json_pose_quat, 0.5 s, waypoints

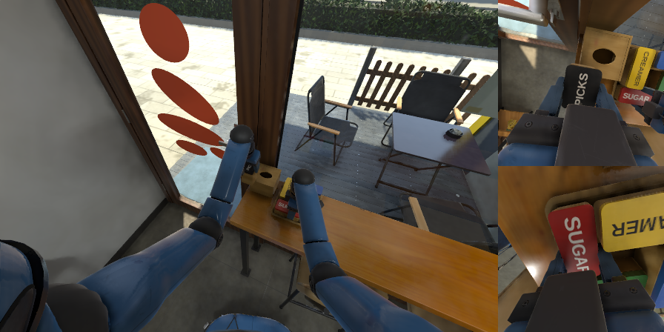R 566 -130 980, 0 0 -100, 95 -30 0, 54. L 669 74 1130, 28 -9 -95, -30 -95 0, 56. Base. Camera 110 10 1741, 68 8 -73, 12 -99 0
{"right": {"position": [0.566, -0.130, 0.980], "rotation": [0.002, -0.806, -0.592, 0.000], "gripper": 0.054}, "left": {"position": [0.669, 0.074, 1.130], "rotation": [0.022, 0.977, -0.149, 0.149], "gripper": 0.056}, "base": [0.000, 0.000, 0.000]}

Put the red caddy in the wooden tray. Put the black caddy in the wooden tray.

{"right": {"position": [0.566, -0.130, 0.978], "rotation": [0.001, -0.806, -0.591, 0.000], "gripper": 0.068}, "left": {"position": [0.669, 0.073, 1.130], "gripper": 0.046}}
